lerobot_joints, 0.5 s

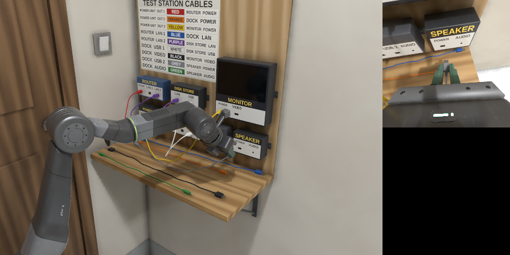R joints 17 28 59 13 50 -18, 698 -224 909, 71 -4 -70, -6 -100 0, 15. Torso joints 125. Base. Camera -201 -777 1426, 72 58 -37, 63 -78 0
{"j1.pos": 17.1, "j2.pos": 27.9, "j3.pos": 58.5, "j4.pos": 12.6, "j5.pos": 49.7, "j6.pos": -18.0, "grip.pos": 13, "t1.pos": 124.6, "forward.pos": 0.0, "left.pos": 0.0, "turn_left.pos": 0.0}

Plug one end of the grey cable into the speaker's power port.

{"j1.pos": 17.2, "j2.pos": 32.9, "j3.pos": 50.2, "j4.pos": 15.8, "j5.pos": 53.8, "j6.pos": -22.4, "grip.pos": 0, "t1.pos": 124.6, "forward.pos": -0.1, "left.pos": 0.0, "turn_left.pos": 0.0}
